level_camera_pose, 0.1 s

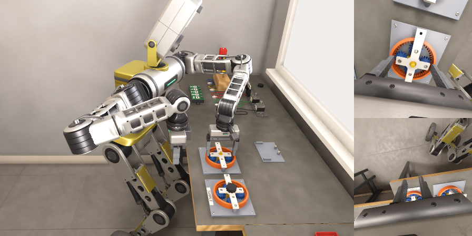R 18 611 778, 0 100 0, -11 0 99, 30. L 208 727 965, 0 100 0, -100 0 -5, 96. Base. Camera 773, 2 51 86, 100 -4 0
R505653445500600500489500599030 L552682491500600500400500495096 B500500500

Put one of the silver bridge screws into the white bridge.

L554676492
